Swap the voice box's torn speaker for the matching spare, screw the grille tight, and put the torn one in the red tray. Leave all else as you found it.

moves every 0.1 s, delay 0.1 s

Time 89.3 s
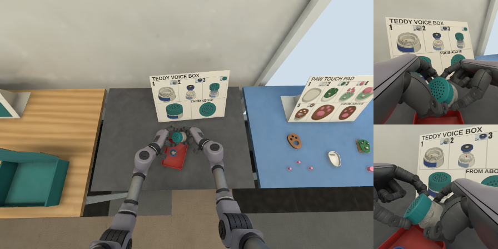C569 R494712312431573506492485599034t515513624i523578626m505545563r488543556l472540551e538650214 L485705309564575518502522403051t516487624i523420625m505421625r488457556l472460551e442652202

L502502498506495500500
L502502499506495500500t500482497
L502503500505495500500
L502504501503497500500
L502503502502500500500
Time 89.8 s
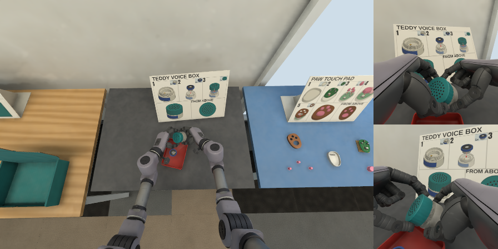C569 R494712312431573506492485599034t515513624i523578626m505545563r488543556l472540551e538650214 L486706309562572530510531406051t515486624i523420625m505421625r488457556l472460551e449651198

R499499501499500500500 L501501502505504502500
R499499501498499500500 L501501501509510505500
R499499501498497499500 L501501500514517508500
R499498501497495498500 L500501501519523511500
R498498502496494498500 L500501501526531514500
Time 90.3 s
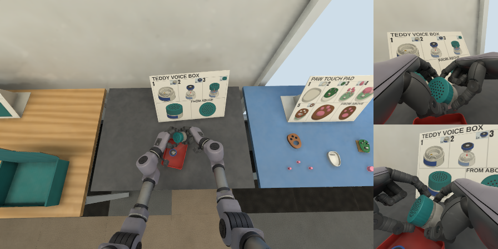C569 R494712312432573503491487599033t514513624i523578626m505545563r488543556l472540551e539650216 L487707309562572532495544410051t515487624i523420625m505421625r488457556l472460551e448652201

R499498502495494498500 L500501501532538517500
R499498503494493498500 L500501501535541518500
R499498503494493497500 L500500501535542518500
R500498502494493497500 L500501501534542519500
R499499502494493497500 L500501501535542519500
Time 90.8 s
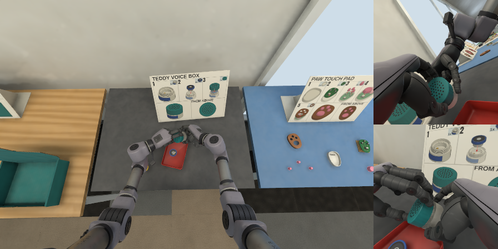C569 R494712313436576489479497598033t513514624i523578626m505545563r488543556l472540551e542649222 L487707309561572533435570470051t515487624i523420625m505421625r488457556l472460551e438651221

R499499502494493497500 L500501501534542518500
R500498502494493497500 L500500500534542519500
R499499502494493497500 L500500500534542519500
R499499502494493497500 L500501500534542519500
R499499502494493497500 L500501500534542519500
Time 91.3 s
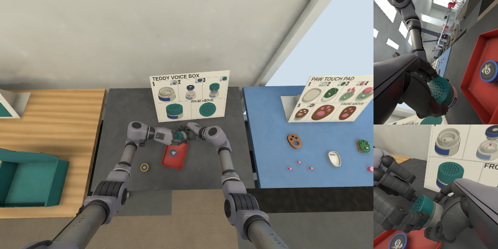C569 R494712313443577473467509594033t513513624i523578626m505545563r488543556l472540551e544646231 L487707309562571533429532563051t515487624i523420625m505421625r488457556l472460551e434645242

R500499502494493497500 L501501501534541519500
R500499501494493497500 L501501500534541519500
R499499502494493497500 L500500500534541520500
R499499501495495497500 L500500501528534517500
R499499501497496498500 L500501501522527513500
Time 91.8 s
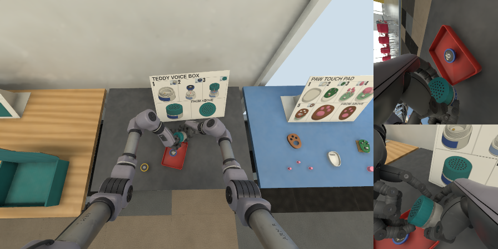C569 R494712313452576457456521587033t514513624i523578626m505545563r488543556l472540551e545641242 L487707309562571533494462592051t515487624i523420625m505421625r488457556l472460551e440646242

R499499500498497499500 L500501500513516508500
Rt508537490
hold
hold
Lt502486499i500507500m500507499
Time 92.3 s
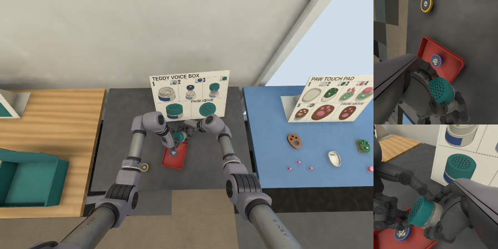C569 R494712313455576453453525585033t514513624i523578626m505545563r488543556l472540551e545639245 L487706309562572532522445581051t515487624i523420625m505421625r488457556l472460551e444647238

R500500501 Lt500495500i500502500m500502500
Lt500501500i500499500m500499500
L500500500
R500499500 L500499500499499500500i500499500m500499500
R500499500501501500500 L500499500497497499500t500501500i500499500m500499500
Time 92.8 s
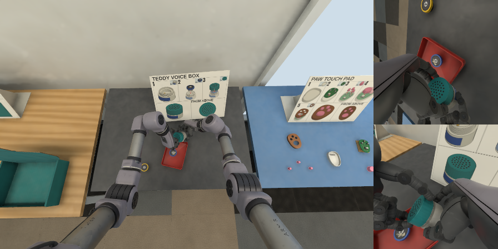C569 R494712314455576453453525585034t515513624i523578626m505545563r488543556l472540551e545638246 L487706309562572532522445581055t515489624i524419626m505419625r488457556l472460551e444647238

R500500500502503501500 L500499500489487494500t500502500i500497500m500497500
R500500499503504502500 L499500500480476489500t500506500i501494500m500494500r500501503l500501502
R501500498505505503500 L499500500472467485500m500494500r500501505l501502505
R502500498506506503500 L499500500467462483500t500503500r500501505l501503506
R501500497505507503500 L500499500465459482500r500501505l500502505
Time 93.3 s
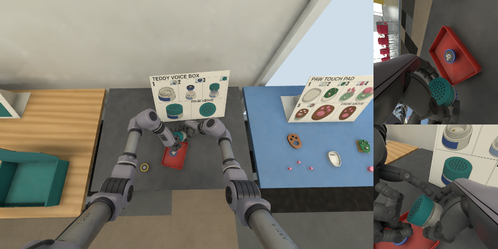C569 R494712313450577461458518589034t516513624i523578626m505545563r488543556l472540551e545642240 L487706309562572532480475595066t515494624i524413626m505413625r488458560l473461554e440645243

R501500498505507503500 L499499501466459481500r500501505l500500504
R501500498506507503500 L499500500465458481500r500501504
R501500498506507503500 L499501499465458481500l500500502
R500500498506507503500 L500501499465459481500
R500500498506507504500 L499501500466459482500
